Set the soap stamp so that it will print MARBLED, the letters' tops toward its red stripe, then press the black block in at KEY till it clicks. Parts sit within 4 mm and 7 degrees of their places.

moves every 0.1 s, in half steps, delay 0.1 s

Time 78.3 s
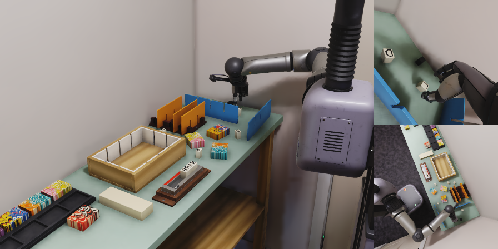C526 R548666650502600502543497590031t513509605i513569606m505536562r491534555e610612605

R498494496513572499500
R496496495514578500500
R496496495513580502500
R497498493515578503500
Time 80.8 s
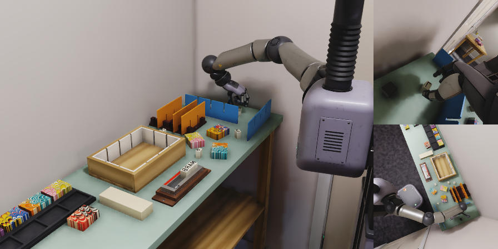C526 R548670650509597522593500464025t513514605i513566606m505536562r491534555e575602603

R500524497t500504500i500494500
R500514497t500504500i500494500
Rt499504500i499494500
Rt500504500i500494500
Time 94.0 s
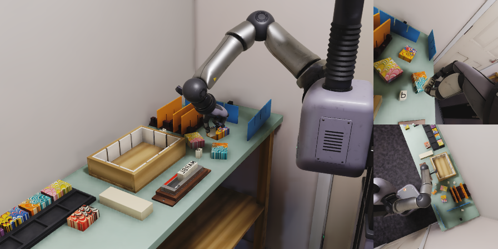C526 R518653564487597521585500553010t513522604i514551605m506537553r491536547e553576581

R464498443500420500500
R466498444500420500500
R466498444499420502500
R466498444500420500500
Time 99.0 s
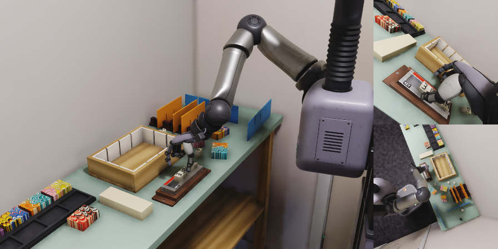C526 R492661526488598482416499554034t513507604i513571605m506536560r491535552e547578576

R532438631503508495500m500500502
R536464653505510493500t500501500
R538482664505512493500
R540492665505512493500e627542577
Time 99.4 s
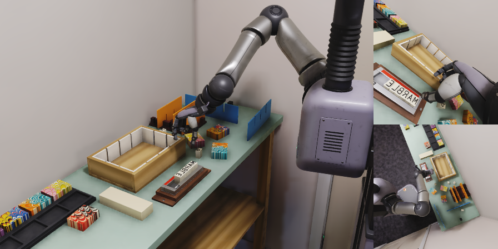C526 R496651547489598485418500557032t513509604i513570605m505536562r491534555e565574588

R538498667505512493500e623554568
R540500665507512493500e620562558
R538500667507512493500e610572546
R540500665507512493500
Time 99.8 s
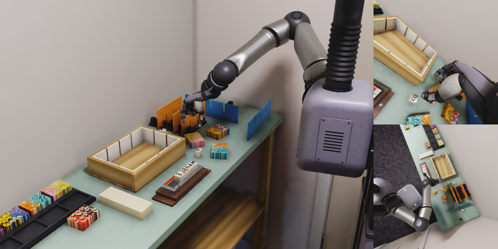C526 R502650574492599488422501563032t513509604i513570605m505536562r491534555e585581599

R538500667507512493500e596592531
R538500667506512495500e586606524
R538502667507512493500e569608517
R540502668507514493500
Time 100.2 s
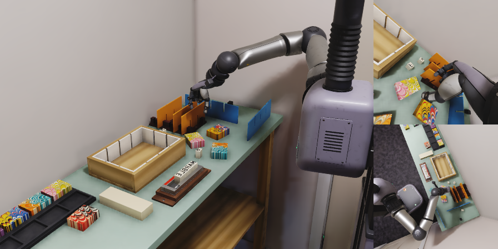C526 R508650600494599491427501568032t513509604i513570605m505536562r491534555e601595605

R540502668507514493500
R540502668509514494500
R540504668509512494500
R538514667509512494500
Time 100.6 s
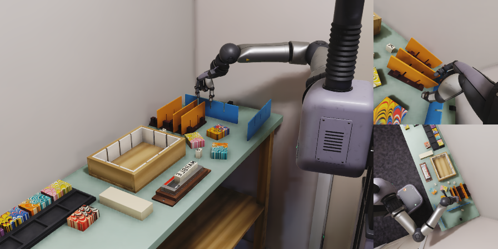C526 R515651627497600495432502573032t513509604i513570605m505536562r491534555e607607606

R538526661508512496500
R533544641508510496500
R525560613507508497500
R517566576
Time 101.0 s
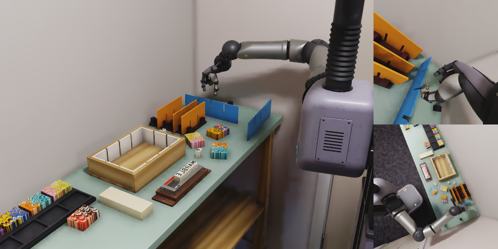C526 R521655652499600498436501577032t513509604i513570605m505536562r491534555e606606606

R510564544504504498500
R505550521
R503534507
R500520500
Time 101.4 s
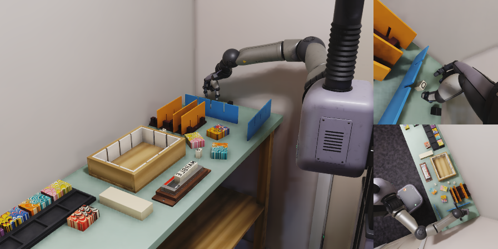C526 R522665660501600500438501578032t513509604i513570605m505536562r491534555e601603606

hold
hold
hold
hold
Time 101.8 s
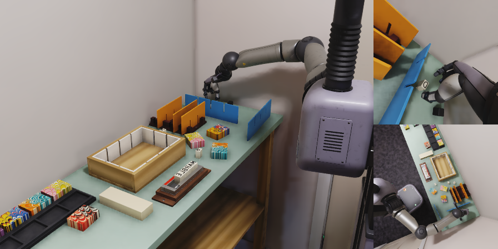C526 R522667660500600500438500578032t513509604i513570605m505536562r491534555e600603606

R500508497t500504500i500496500
R498520496t500505500i500495500
R498530496t500505500i500495500
R498536496t500504500i500495500
R500532497t500504500i500495500
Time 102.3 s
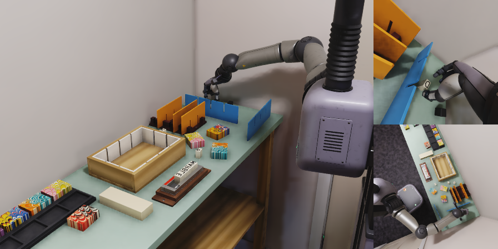C526 R522670660501600500438500578025t513513604i513565605m505536562r491534555e599603606

R500524497t500504500i500495500
R500514500t500504500i500495500
Rt500504500i500495500
Rt500504500i500494500
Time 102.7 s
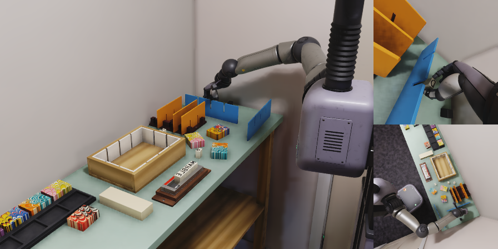C526 R522674660500600500438500578018t513518604i513559605m506536562r491534555e597603607

R500498497t500504500i500494500
R500494497t499504500i500494500
R500488497t500504500i501494500
R501464498t500503499i501495498
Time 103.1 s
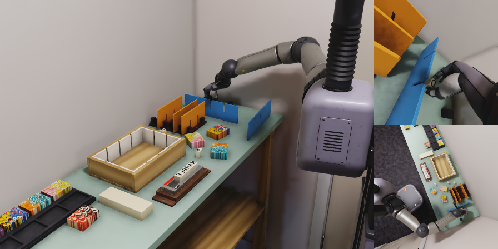C526 R522675660500600500438500578011t513521605i513554606m506536562r491534555e597603607

R501434496t501508498i501492497m500500498r500500498
R497396480t501512497i501489496m500500497
R491372457499496502500r500500497
R482376418500494500500t502513497i502489497m500500497
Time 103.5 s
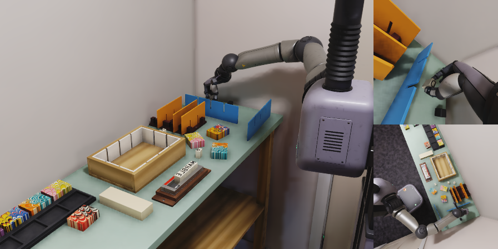C526 R522667659500600500438500578010t513522604i513552605m506536561r491534554e600603606

R473398383500492500500m500500497r500500498
R466428354500490500500t501512497r500500498
R462452339500490500500i502488496m500500497r500500498
R462472333500490500500
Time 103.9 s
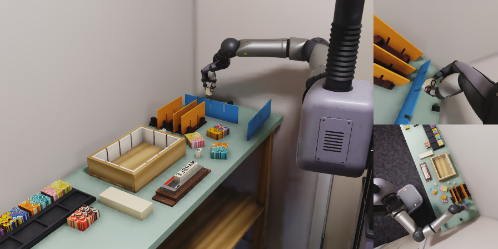C526 R518650644500600500435500576009t513522604i513552606m506536557r491534551e606604606

R461486330500488500500m500500497r500501498e481470499
R461494327500488500500e465454497
R462498326498488499500
R460500325498488499500m500501499r500501498
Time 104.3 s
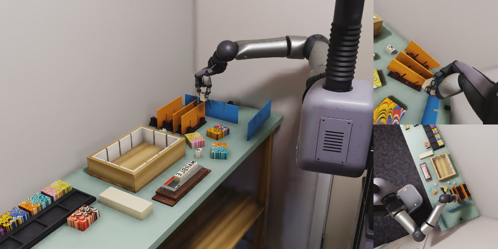C526 R511646615500600501430499571009t513522604i514552606m506536554r491535549e602598605

R460500325498488499500
R459502326498488499500
R459500326499488502500
R459500326499488502500
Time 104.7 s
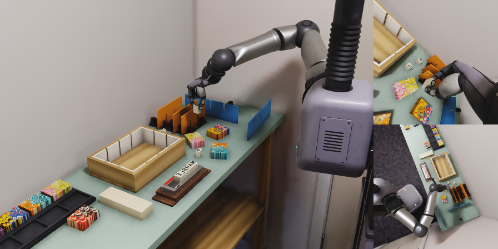C526 R504646588500600501426500567010t513522604i514552606m506537553r491536547e588584601

R462500326499488502500
R462500326498488499500
R462500326498488499500
R460502325498488499500
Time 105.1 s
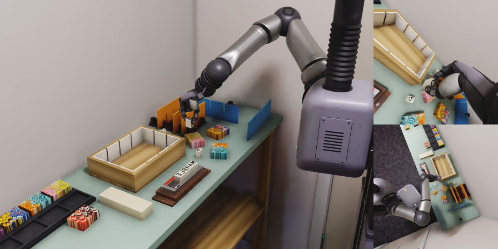C526 R498646561500600501422500562010t513522604i514552606m506537553r491536547e569573590

R462506326499490502500
R462518329499490502500t502512497
R464532337499490502500
R472554367498490499500
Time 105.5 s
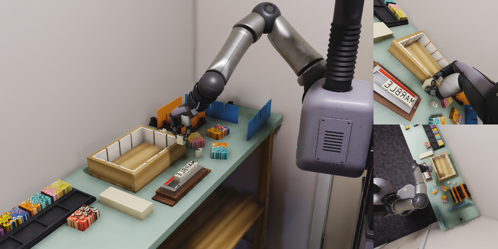C526 R492647538500600500419500558010t513522604i514552606m506537553r491536547e555570577

R479572405
R489578446
R496574475499498502500
R500556490
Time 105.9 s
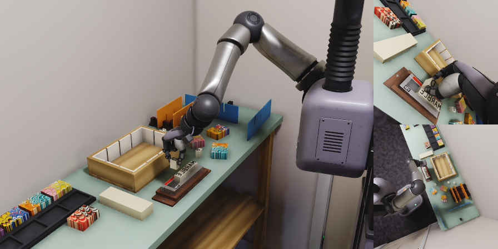C526 R488657520501600500416501555010t514522605i514552606m506537553r491536547e542574563

R501538496
hold
hold
hold
